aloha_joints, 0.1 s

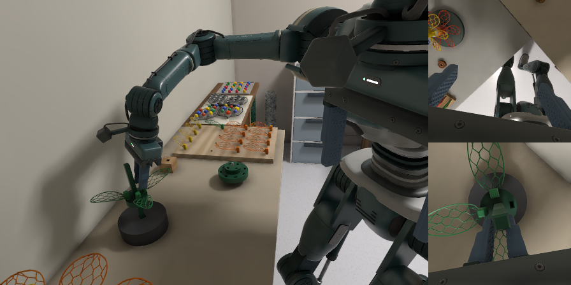R joints 92 38 -103 91 79 -72 -143, 552 -196 133, 24 -4 -97, 30 -95 11, 16. L joints -10 133 32 127 134 -78 48, 312 236 345, 0 0 -100, -1 -100 0, 110. Torso joints 435. Base. Camera 512 404 518, -23 -86 -46, -95 30 -9
[-0.175, 2.317, 0.564, 2.219, 2.338, -1.353, 0.840, 1.00, 1.609, 0.670, -1.801, 1.582, 1.374, -1.254, -2.496, 0.15, 0.435, 0.000, 0.000, 0.000]

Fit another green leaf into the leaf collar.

[-0.175, 2.317, 0.564, 2.219, 2.338, -1.353, 0.840, 1.00, 1.609, 0.668, -1.800, 1.578, 1.378, -1.258, -2.500, 0.22, 0.435, 0.000, 0.000, 0.000]
